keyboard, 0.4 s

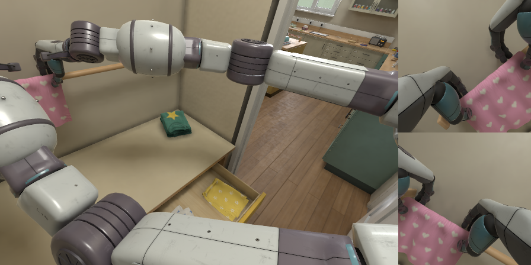R -463 316 636, -42 90 15, -72 -42 56, 34, tips 22 32 153, 30 86 154, 6 87 154. L -586 316 502, -37 91 21, 61 41 -68, 33, tips 21 -32 153, 30 -84 155, 6 -86 154. Base. Camera 1526, 7 61 79, 99 -12 0

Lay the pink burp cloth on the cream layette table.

R> x12 thumb 0 6 0 index 0 -5 0 middle 0 -5 0 L> x14 thumb 0 -5 0 index 0 5 0 middle 0 7 0
